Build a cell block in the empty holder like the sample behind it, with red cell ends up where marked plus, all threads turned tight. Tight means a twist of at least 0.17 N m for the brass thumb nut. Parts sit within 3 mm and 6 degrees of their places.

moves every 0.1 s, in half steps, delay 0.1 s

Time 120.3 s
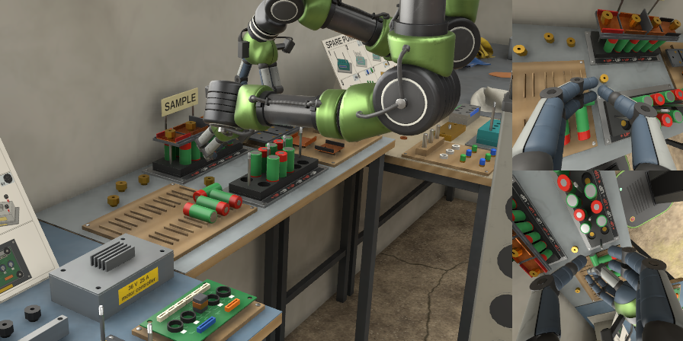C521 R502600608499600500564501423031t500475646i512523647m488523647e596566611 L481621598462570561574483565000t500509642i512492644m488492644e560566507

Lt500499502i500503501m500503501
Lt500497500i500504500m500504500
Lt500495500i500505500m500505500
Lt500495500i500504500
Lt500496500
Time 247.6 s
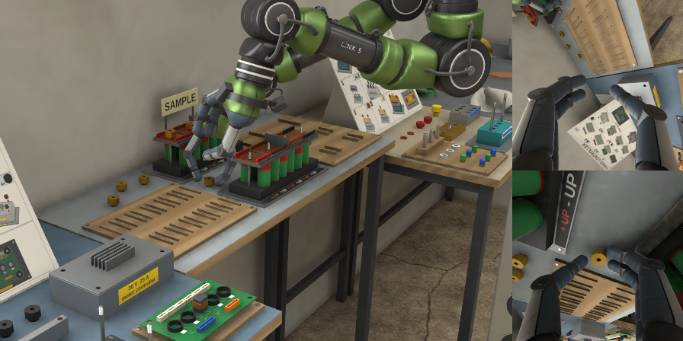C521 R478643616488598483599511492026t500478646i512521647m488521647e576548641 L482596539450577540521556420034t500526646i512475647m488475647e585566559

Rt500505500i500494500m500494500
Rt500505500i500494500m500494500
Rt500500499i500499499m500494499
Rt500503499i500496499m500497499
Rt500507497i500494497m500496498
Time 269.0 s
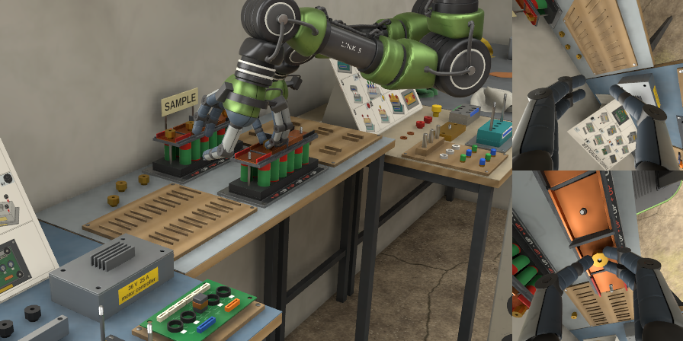C521 R509623618500600500566500424013t500486643i512516645m488515645e599560640 L482596539450577540521556420034t500526646i512475647m488475647e585566559

R504500502502552501500
R505498503502538501500i500480491m500489495
hold
R506498501500508500500
hold
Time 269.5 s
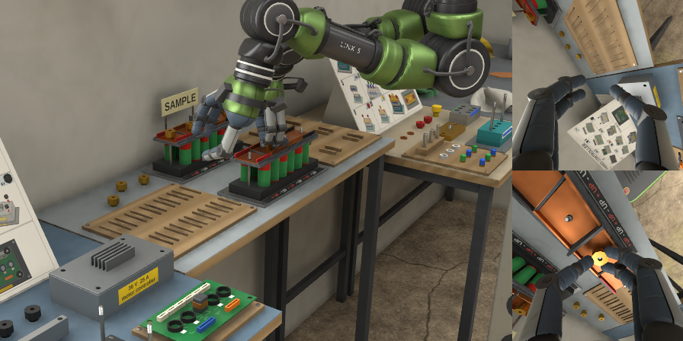C521 R508623618500600501540501408011t500486643i512517646m488511643e594558637 L482596539450577540521556420034t500526646i512475647m488475647e585566559

hold
R504498502500510500500
R502498501502516501500
R502498501502524501500
R502498501502526501500
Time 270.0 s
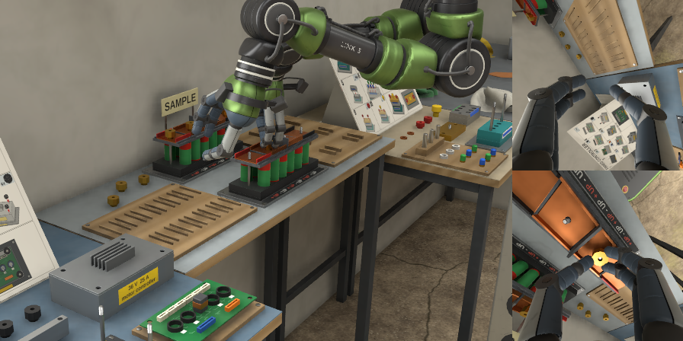C521 R508623618500600501534501406011t500486643i512517645m488512644e593557637 L482596539450577540521556420034t500526646i512475647m488475647e585566559

R502498501499528502500
R502498501499526502500
R500498500500526500500
R500498500500526500500
hold
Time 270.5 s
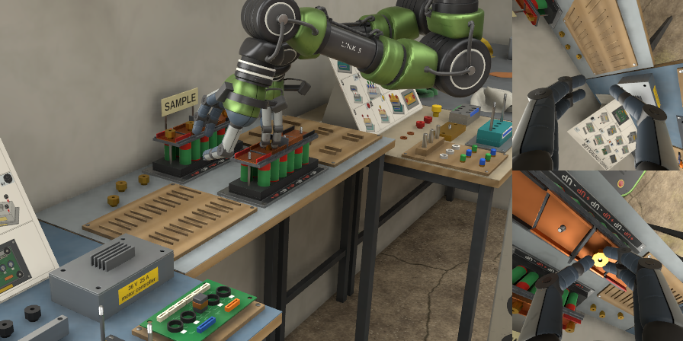C521 R509623619500600501516501401011t500487643i512516645m488514644e590556635 L482596539450577540521556420034t500526646i512475647m488475647e585566559

hold
hold
Rt500520490m500486494
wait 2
R500498500500510500500
R502498501500518500500
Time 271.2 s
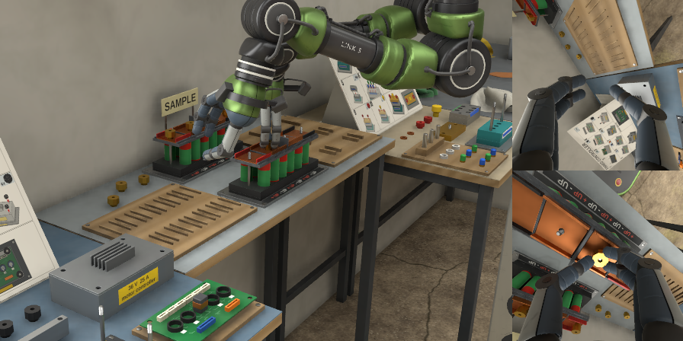C521 R509623619500600501510501401011t500487643i512516645m488514644e589555635 L482596539450577540521556420034t500526646i512475647m488475647e585566559

R502498501500524500500
R502498501502524501500
R502498501502518501500
hold
R500498500
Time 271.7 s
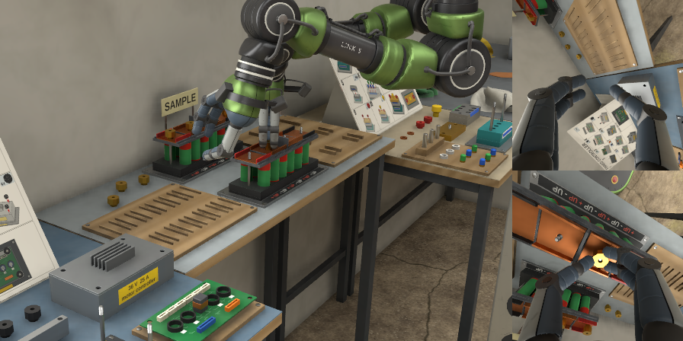C521 R509623619501600502497502400012t500487643i512515645m488515644e587554634 L482596539450577540521556420034t500526646i512475647m488475647e585566559

hold
hold
R500498500499502502500t500510496i500491497m500492498 L496500507497506501500
Rt500501500i500499500m500499500 L489504517495514502500
R500492500t500499500i500502500m500501500 L475508534489530503500
R500482500t500498500i500502500m500502500 L465514549484544505500
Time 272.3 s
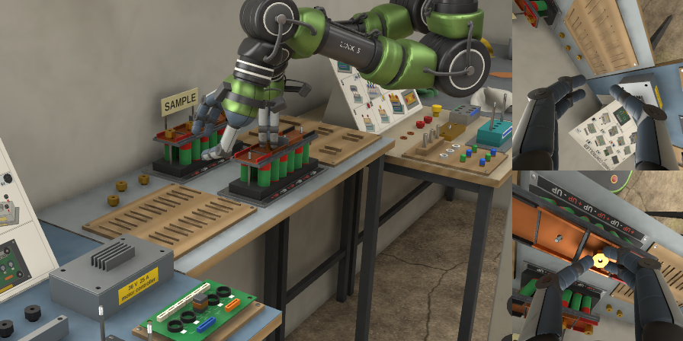C521 R509623619500600502496502400013t500486643i512516645m488516644e587554634 L481596540450577541519555419034t500526646i512475647m488475647e585566559

R503464504 L453516563478554507500
R506446510 L449518570476560508500
R519442533498502504500t500499500m500499500 L446518576474564507500
R532446555497502505500t500496501i500502500m500501501 L446518578473566508500
R551460583495504509500t500495502i500502501m500502502 L446518578473566508500
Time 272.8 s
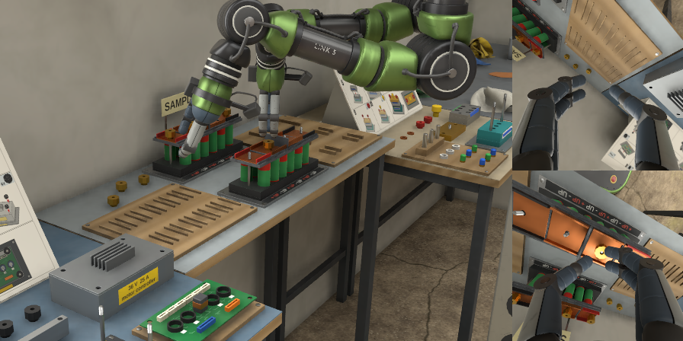C521 R510615620499600501495501400017t500484643i512518645m488518644e589555636 L472600552464582545484542411034t500526646i512475647m488475647e578566556

R568472603493506510500t500495502i500503501m500503502 L447518578473566508500
R582482615494508508500 L445520579473566508500
R588484616494510506500t500498501 L444520581472566510500i500501500m500501500
R594484613497512505500m500501500 L443520583472566510500
R598484610498514504500t500499500 L443520583470564509500
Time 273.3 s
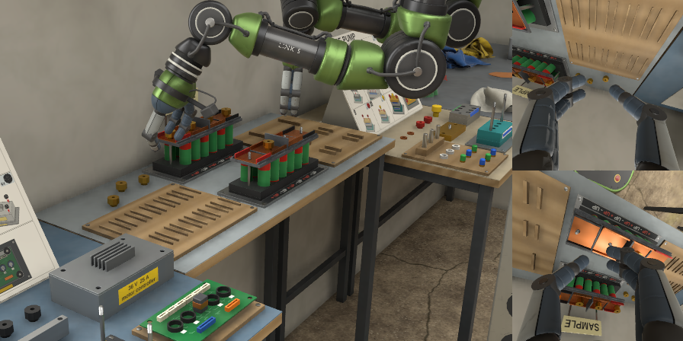C521 R523609641493600497491496401025t500478645i512521646m488520647e608563647 L460605569481589541441523423034t500526646i512475647m488475647e566566556

R599484609497518501500m500501500 L443520583469564511500
R600486607498520499500 L443520583469564511500
R600486607499522497500 L443520583469566511500
R599486604499524497500 L442520585469564511500t500499500
R596484605500526496500 L444520586468564513500
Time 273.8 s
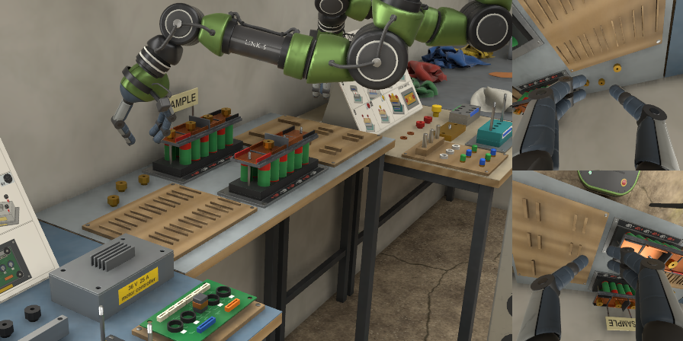C521 R543606664492600495478494403026t500478645i512521646m488521647e628566653 L448610586492596527410504456033t500526646i512476647m488476647e553563561

R596484605500528496500 L446522585468562513500
R598484606499530493500 L449534579472556510500
R599486609500530491500 L455550573477546508500
R600486611502532492500 L466574557486530506500
R599486613502532492500 L478590538491516504500
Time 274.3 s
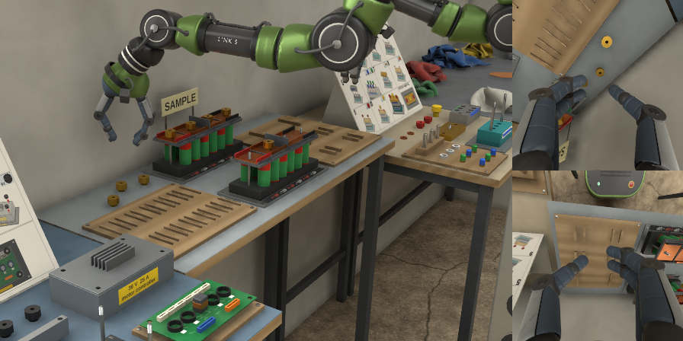C521 R563603686494600495459493409027t500478645i512521646m488521647e640566650 L436617603493599509400493499032t500525646i512476647m488476647e539557569

R599486613504534493500 L488590519
R597486612504532493500 L496578507
R595486611503532495500 L502552501
R592484608505530496500 L503530499502500501500
R590484604505530496500
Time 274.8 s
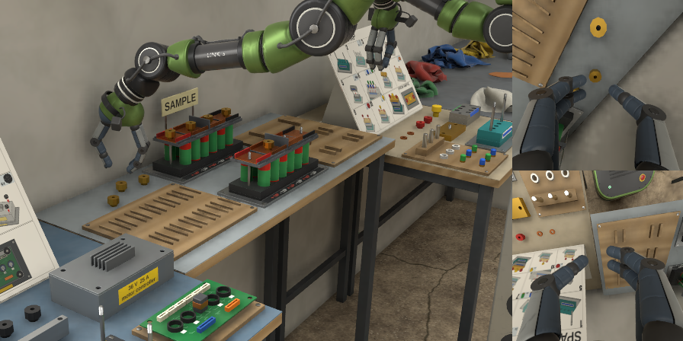C521 R583600710498600497439496421027t500478645i512521646m488521647e639565645 L432634608492600505401491506032t500525646i512476647m488476647e531553574

R586484598505528496500
R571486580502522496500
R553490558502516496500
R531494532
hold
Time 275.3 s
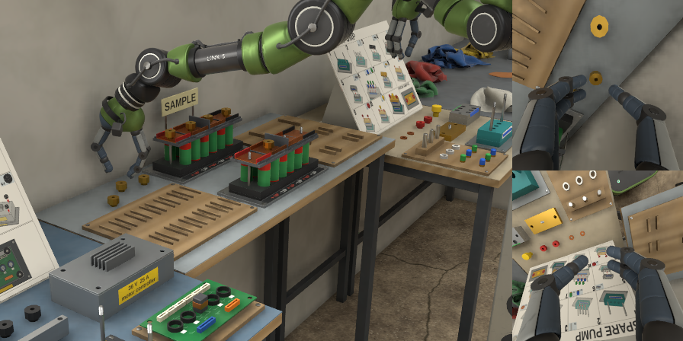C521 R599597728499600498425498434027t500478645i512521646m488521647e632566648 L432636608491599506401491506032t500525646i512476647m488476647e531552574

hold
hold
hold
hold
L501502498
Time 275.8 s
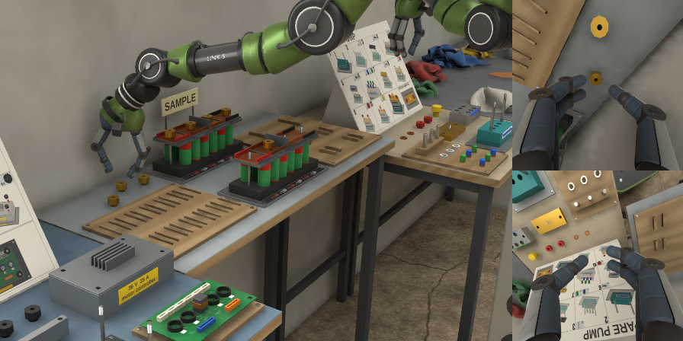C521 R601597730500600499424499435027t500478645i512521646m488521647e632566649 L433636608491599506401491506032t500525646i512476647m488476647e531552574

L501508498
L499516497
L499524497
L499528497
L501530498
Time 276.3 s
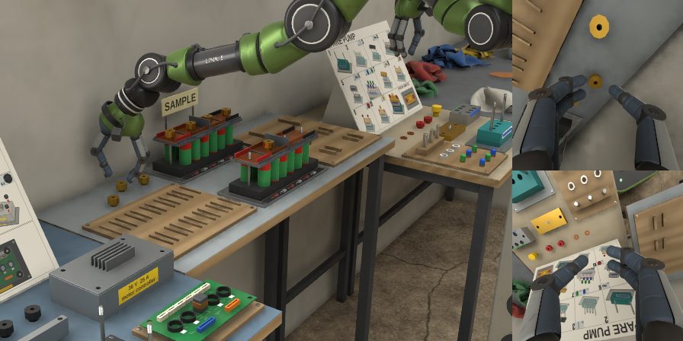C521 R601597730500600499424499435027t500478645i512521646m488521647e632566649 L432639607491599506401491506032t500525646i512476647m488476647e529551574

L501526498
L501516498
L503508499
hold
hold
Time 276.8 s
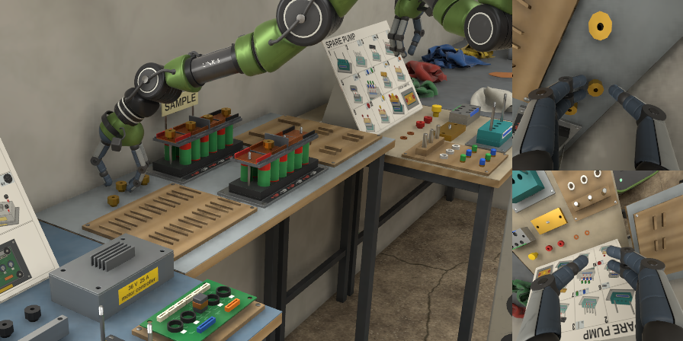C521 R601597730500600499424499435027t500478645i512521646m488521647e632566649 L432643607491599506401491506032t500525646i512476647m488476647e526549575

Lt500495500i500506500m500505500
hold
Lt500495500i500507500m500506500
Lt500495500i500507500m500506500
Lt500495500i500507500m500506500
Lt500495500i500507499m500506500
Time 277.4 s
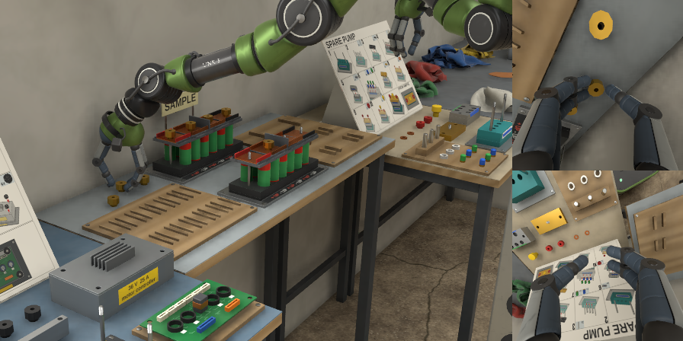C521 R601597730500600499424499435027t500478645i512521646m488521647e632566649 L432643607491599506401491506020t500519646i512483647m488482647e526549576

Lt500498500i500503499m500501500
Lt500495498i500504498m500503499
Lt500491496i500507497m500505497
Lt500490496i500508497m500507497
hold
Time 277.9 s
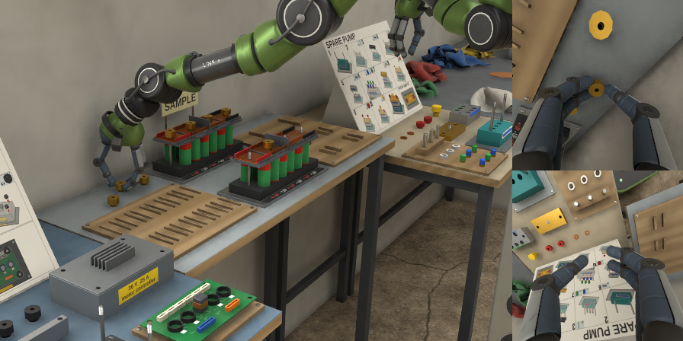C521 R601597730500600499424499435027t500478645i512521646m488521647e632566649 L432643607491599506401491506016t500518646i512485647m488484647e526549576

L501488498t500492497i500509497
L501472498
L501442498
L505414498
L512386502
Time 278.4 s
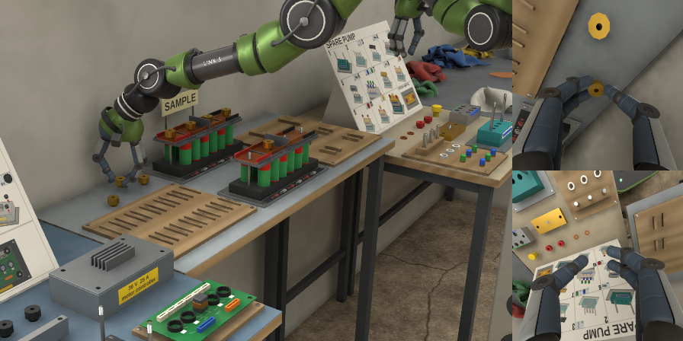C521 R601597730500600499424499435027t500478645i512521646m488521647e632566649 L432640607491599506401491506015t500517645i512485647m488484647e528551575

L527376505
L552390514500494500500
L579416521501490498500
L607446529499482497500
L626466535497478496500
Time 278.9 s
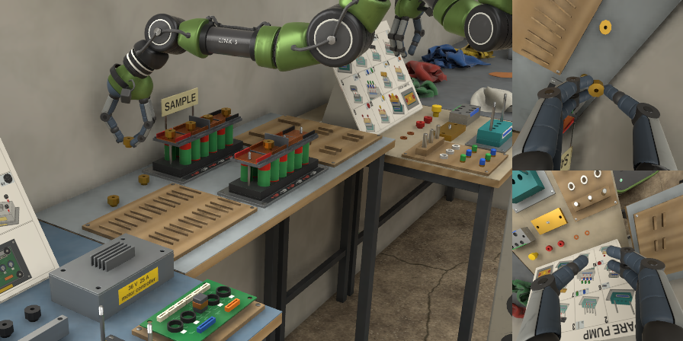C521 R601597730500600499424499435027t500478645i512521646m488521647e632566649 L439618609491599506400491504015t500517645i512485647m488484647e541558571

L639478537497474496500
L641484538497472496500
L641486538499472497500
L639486537499472497500
L639486537498472499500
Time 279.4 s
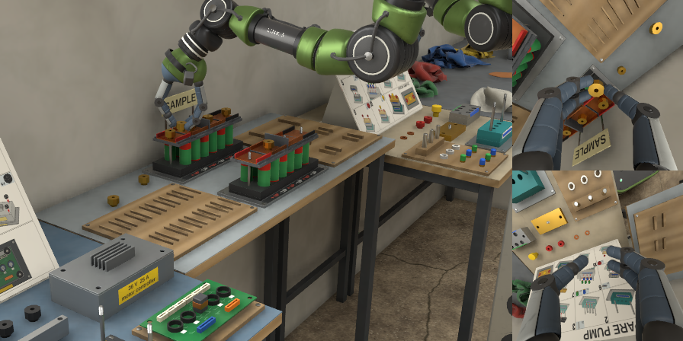C521 R601597730500600499424499435027t500478645i512521646m488521647e632566649 L466612617492600503401493486015t500517645i512485647m488484647e559564568

L639486537500472500500
L641486536500472500500
L641486536502472501500
L638486534501474503500
L630488532501474503500
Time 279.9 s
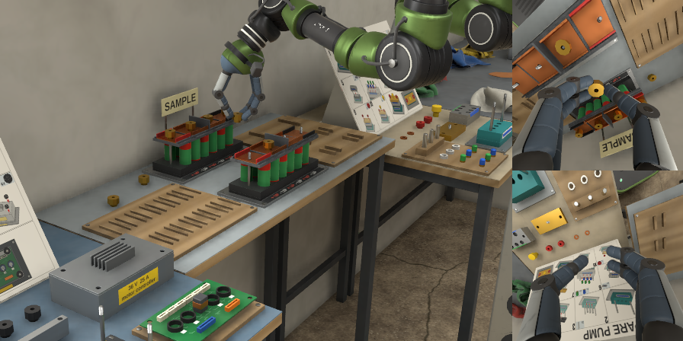C521 R601597730500600499424499435027t500478645i512521646m488521647e632566649 L496609625491600501406492467015t500517645i512485647m488484647e571566563

L610492527501478503500
L586498521502484501500
L554504513502490501500
L528508506
L511508501
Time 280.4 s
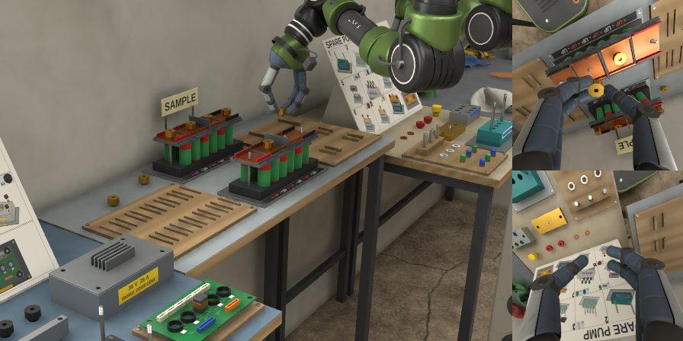C521 R601597730500600499424499435027t500478645i512521646m488521647e632566649 L517608630489599500412490454015t500517645i512485647m488484647e575566560

L503506499
L501502498501500498500
hold
hold
hold
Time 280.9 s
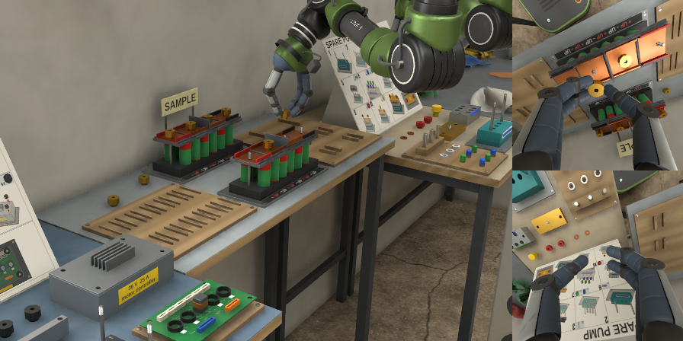C521 R601597730500600499424499435027t500478645i512521646m488521647e632566649 L518609631489599501412491453015t500517645i512485647m488484647e575566560

hold
hold
hold
L500500496
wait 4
L501500498500500496500
L501502498500500491500
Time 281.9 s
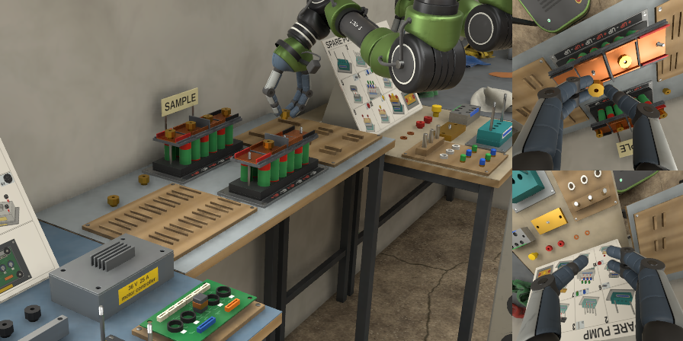C521 R601597730500600499424499435027t500478645i512521646m488521647e632566649 L518609630489599501412491453015t500517645i512485647m488484647e575566560

L501506498500500491500
L501510498
L502512496
L502512496
L502512496
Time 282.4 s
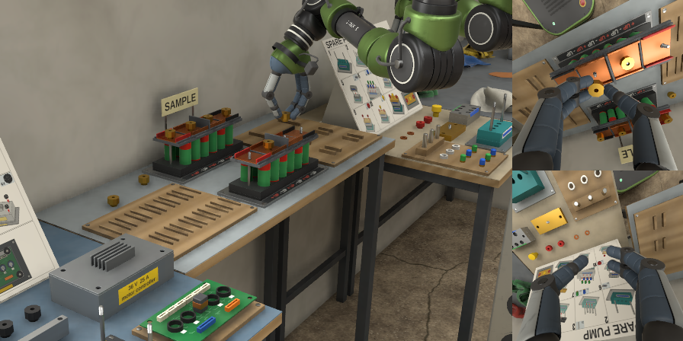C521 R601597730500600499424499435027t500478645i512521646m488521647e632566649 L518611630494600501412495453015t500517645i512485647m488484647e574566561

L501512498
L501514498
L501514498
L501514498
L501512498
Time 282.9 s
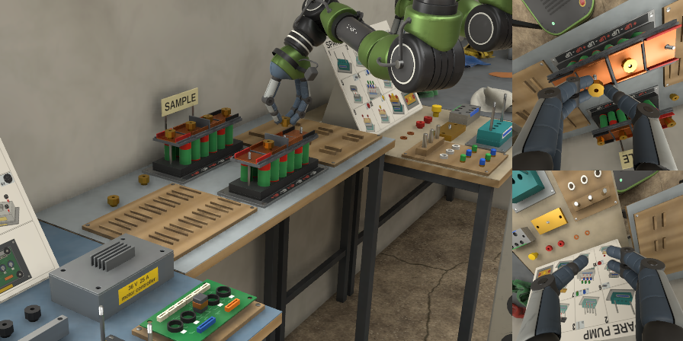C521 R601597730500600499424499435027t500478645i512521646m488521647e632566649 L518614630494600501412495453015t500517645i512485647m488484647e574566561

L501512498
L501512498
L501512498
L501514498
L501514498
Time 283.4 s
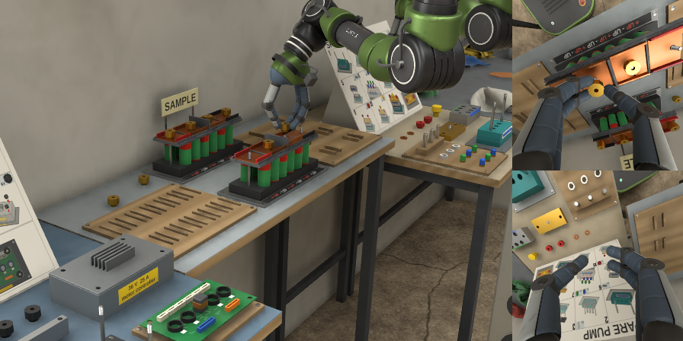C521 R601597730500600499424499435027t500478645i512521646m488521647e632566649 L518617630494600501412495453015t500517645i512485647m488484647e574566561

L502514496
L502512496
L502512496
L501514498
L501512498
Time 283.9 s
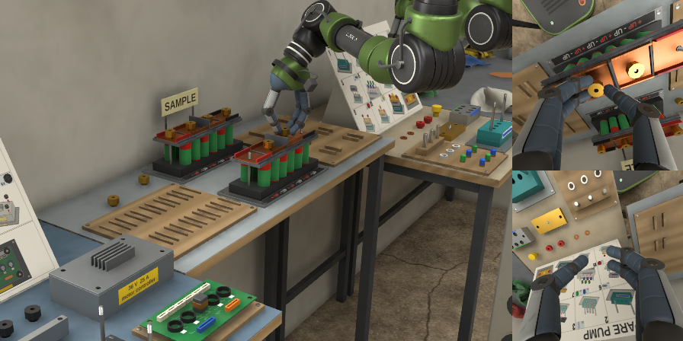C521 R601597730500600499424499435027t500478645i512521646m488521647e632566649 L518620630494600501412495453015t500517645i512485647m488484647e575566560

L501508498
Lt500493498m500508497
hold
hold
L499500497500544500500
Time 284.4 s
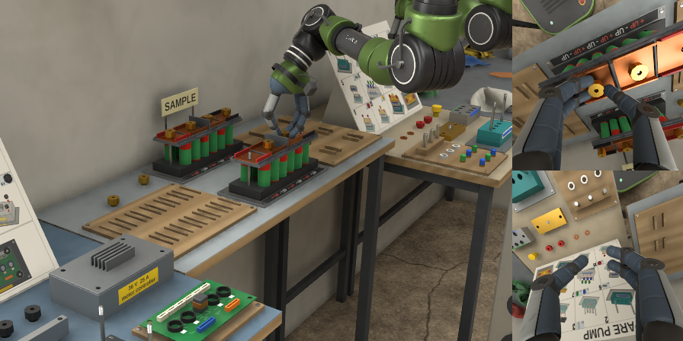C521 R601597730500600499424499435027t500478645i512521646m488521647e632566649 L518621630494600501412495453015t500517645i512486647m488484647e575566560

L499500497498590499500
L499500497500624500500
L499498497500634500500
L499498497502632501500
L501500498502626501500t500493498i500506498m500506498
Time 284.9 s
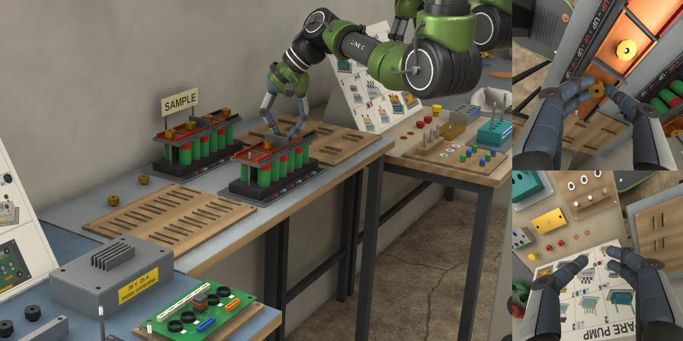C521 R601597730500600499424499435027t500478645i512521646m488521647e632566649 L518621631497600503402497519014t500517645i512487647m488485646e579566552

L500498500499596502500t500497499i500502499m500502499
L502498501494556499500t500499500i500499500m500499500
L504496500490522497500t500501500i500497500m500498500
L505494498493504496500t500499500i500499500m500499500
L507494495496496498500t500501500i500499500m500499500
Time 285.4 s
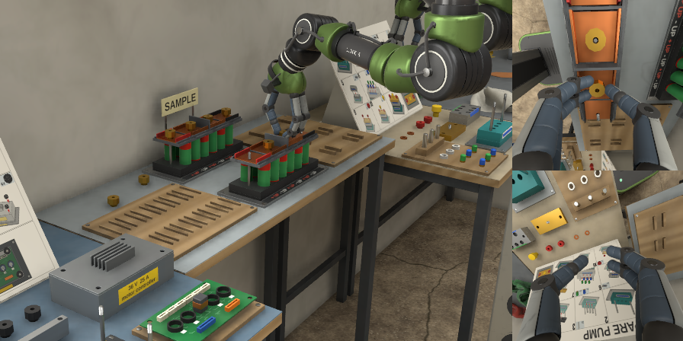C521 R601597730500600499424499435027t500478645i512521646m488521647e632566649 L518621631500600500424499565018t500519646i512486647m488484646e582566548

L508494493500492500500i500499500m500499500
L509496491500490500500t500510499i500488500m500490500
L508496493500488500500t500507499i500492500m500494500
L508498493503488504500t500509498i500490500m500492500
L508500493505490507500t500503499i500496500m500497500
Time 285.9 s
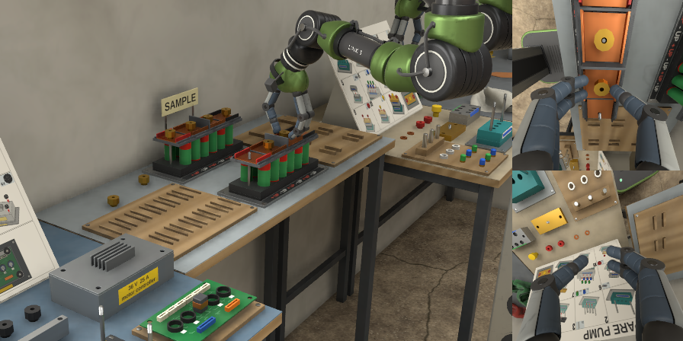C521 R601597730500600499424499435027t500478645i512521646m488521647e632566649 L520620630500600500420500560033t500528646i512478647m488478646e582566548

L513504498509492514500t500507500i500490500m500490500
L518508500514492521500t500500501i500496500m500495501
L527514505521494529500t500508500i500489499m500489500
L536518505527496539500t500501500i500497500m500497500
L543524500532500546500t500509500i500490500m500490500
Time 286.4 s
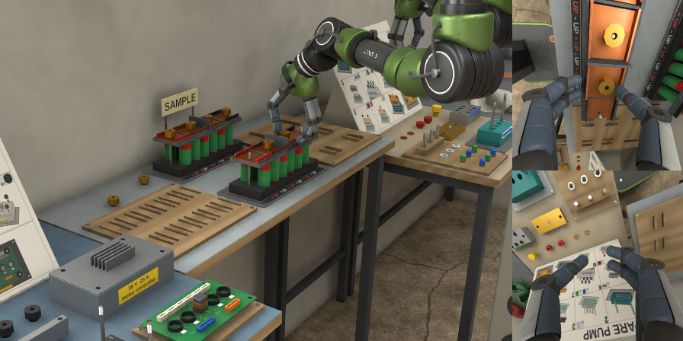C521 R601597730500600499424499435027t500478645i512521646m488521647e632566649 L522622630486599508418484554050t500535645i512468647m488468647e585565541

L550526495535502550500t500502500i500497500m500497500
L551528484535502550500t500508500i500491500m500491500
L548528473534502547500t500507500m500493500
L531520462529502540500t500507500
L511512454522502527500t500503500
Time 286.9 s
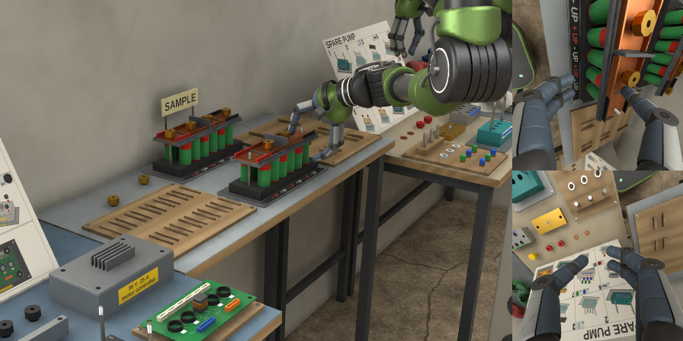C521 R601597730500600499424499435027t500478645i512521646m488521647e632566649 L531628628454584529430446547069t500544646i512458647m488458647e583561525

L487504457512502515500t500500499
L463502463505500507500t500499500
L451500481
L449498502
L459498526t500504501
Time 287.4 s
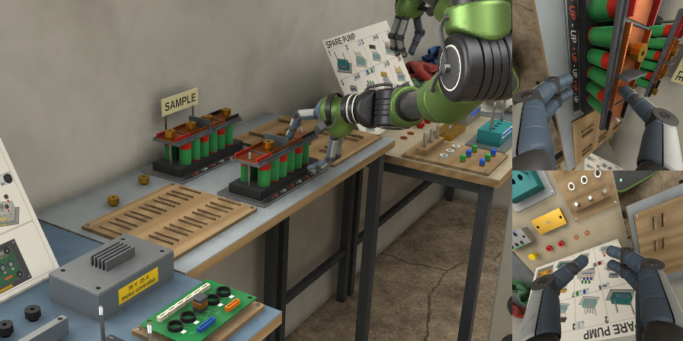C521 R601597730500600499424499435027t500478645i512521646m488521647e632566649 L527629621447577536437436543067t500541645i512457647m488456647e584558518

L474498545t500506501
L500498552
L525498552t500506500
L544498532
L553498503t500497500
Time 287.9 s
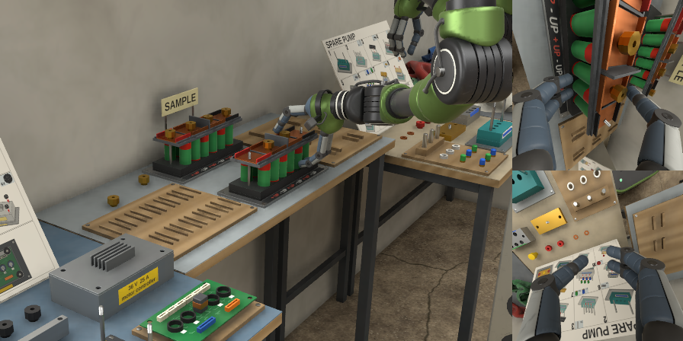C521 R601597730500600499424500435027t500478645i512521646m488521647e632566649 L524629628447577536436436542077t500551646i512457647m488456647e585561525

L543498475t500495500
L524500454t500494500
L497500451t500493500
L471502456t500493500
L457502475t500493500
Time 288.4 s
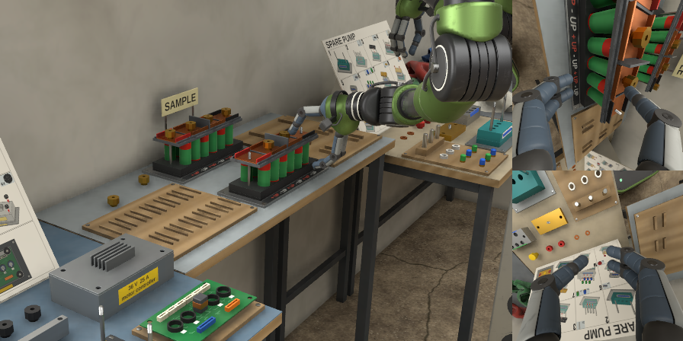C521 R602597730500600499424499435027t500478645i512521646m488521647e632566649 L531628624446576536437435543075t500548645i512457647m488456647e581559520

L451506499
L457506525t500495500
L473506542
L499504549
L525504547
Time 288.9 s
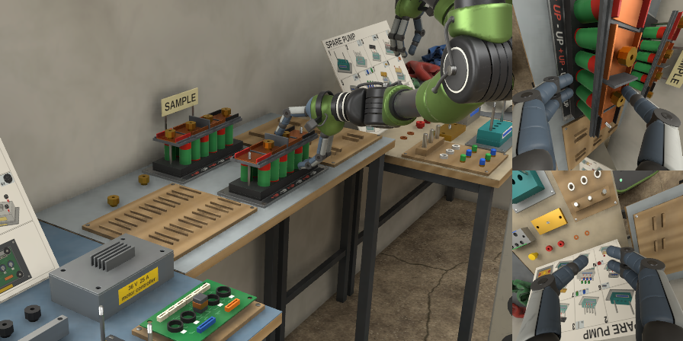C521 R601597730500600499424499435027t500478645i512521646m488521647e632566649 L523628624446576536437435542072t500545645i512457647m488456647e587559522

L544504528
L551502502
L541502474t500491501
L524502454
L498502449t500491500
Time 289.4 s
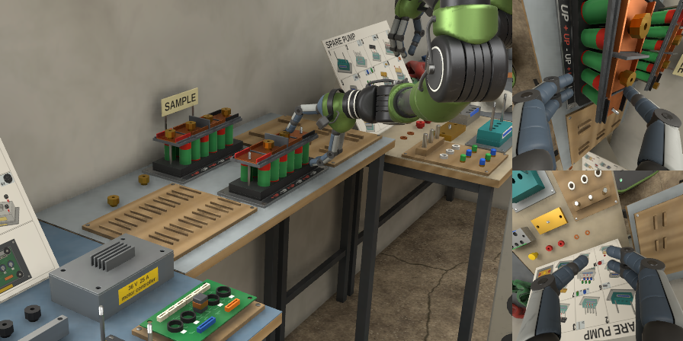C521 R601597731500600499424499435027t500478645i512521646m488521647e632566649 L530628628446576536437436543073t500547645i512457647m488456647e581560523

L472502451
L455500474t500499500
L452500502t500504500
L464500526t500506500
L481498544
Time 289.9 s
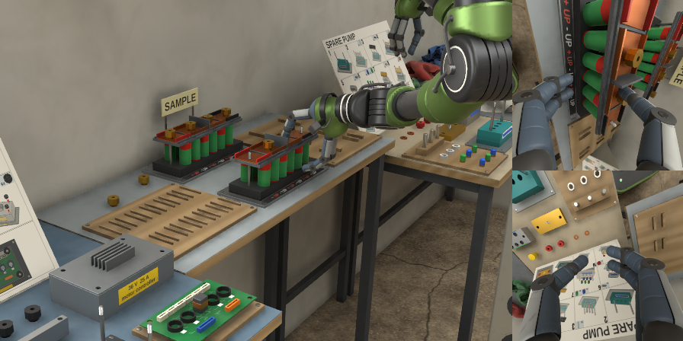C521 R601597730500600499424500435027t500478645i512521646m488521647e632566649 L524629621447577535436436543066t500539646i512457647m488456647e586558520

L504498548t500506500
L527496548t500506500
L546498529
L554498501t500498500
L544500473t500496500
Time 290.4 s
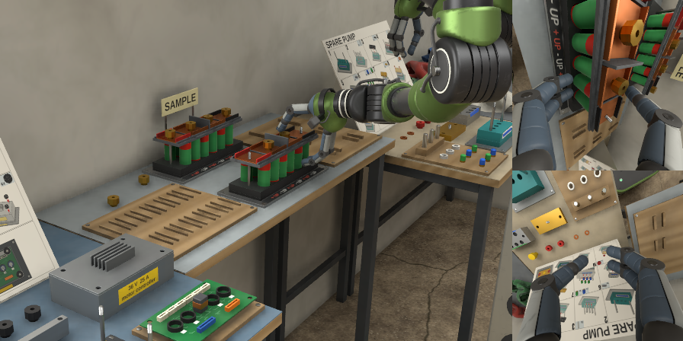C521 R601597730500600499424499435027t500478645i512521646m488521647e632566649 L526629629447577535436436542076t500550645i512457647m488456647e583561525

L524500454t500495500
L498500452t500494500
L475500457t500494500
L458500478t500494500
L452502502
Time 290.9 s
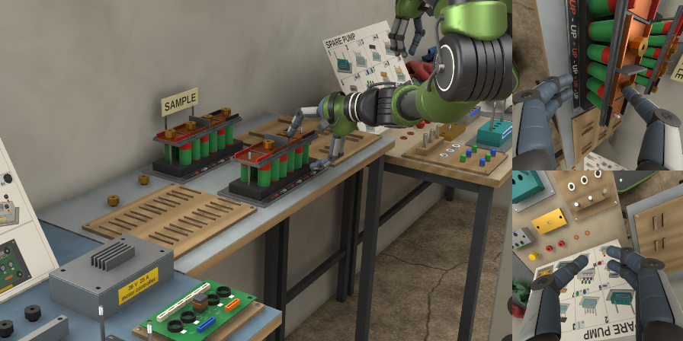C521 R601597730500600499424499435027t500478645i512521646m488521647e632566649 L529628622446576536437436543072t500545645i512457647m488456647e583558519

L459502526
L472502544t500498501
L486502547
Lt500499501
hold
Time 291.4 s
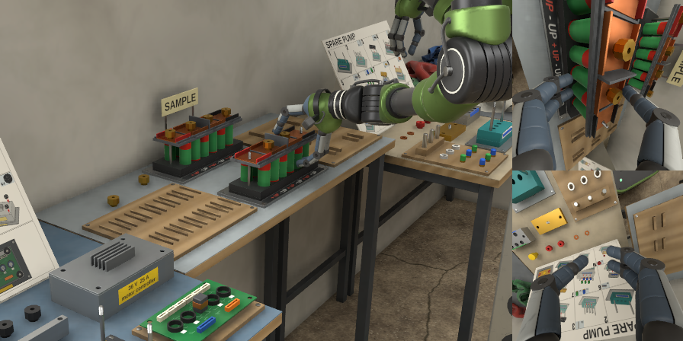C521 R601597730500600499424499435027t500478645i512521646m488521647e632566649 L522628627446576536436436542072t500545646i512457647m488456647e586560524

hold
hold
hold
L519500503
L537500508t500500499
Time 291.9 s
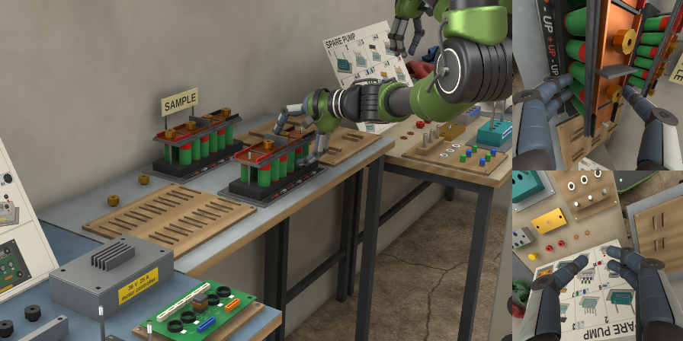C521 R601597730500600499424499435027t500478645i512521646m488521647e632566649 L522628628447577535436436543070t500544646i512457647m488456647e586561526

L550500499
L550500483
L535500464
L516500452t500495500
L488500453
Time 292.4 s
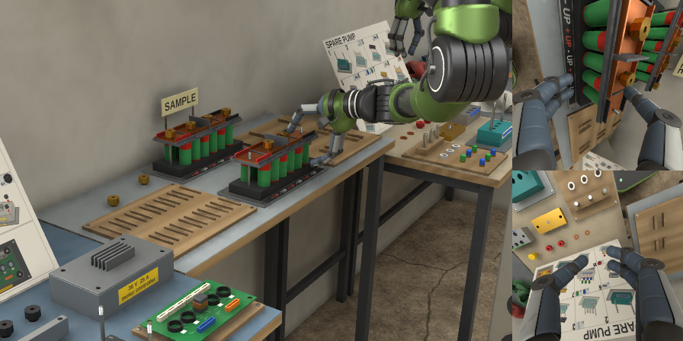C521 R601597730500600499424499435027t500478645i512521646m488521647e632566649 L530628627447577536437436543073t500547645i512457647m488456647e581560522

L468502463t500496501
L456502486
L454502510
L467502532
L485502546
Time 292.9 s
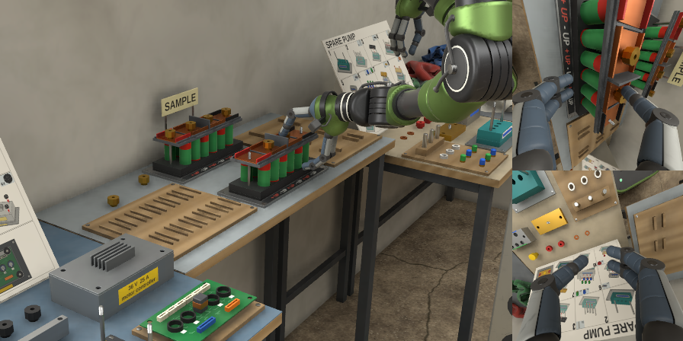C521 R601597730500600499424499435027t500478645i512521646m488521647e632566649 L524628622446576536437435543069t500543646i512457647m488456647e587558520

L511504547
L532504537t500498500
L545504513
L547502489
L534502466
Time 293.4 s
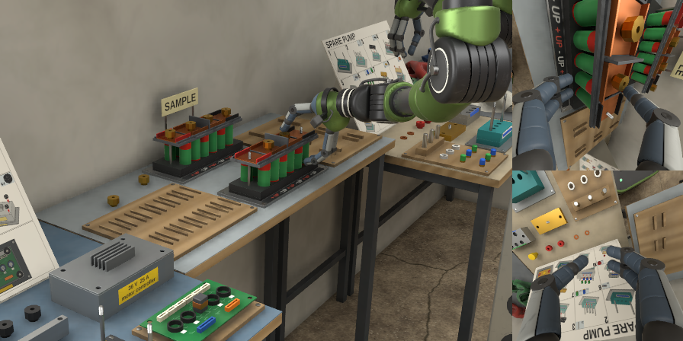C521 R601597730500600499424499435027t500478645i512521646m488521647e632566649 L528628629446576536437436543073t500547646i512457647m488456647e582561525

L514500453t500495500
L488502453
L468502463
L454502485
L452502509
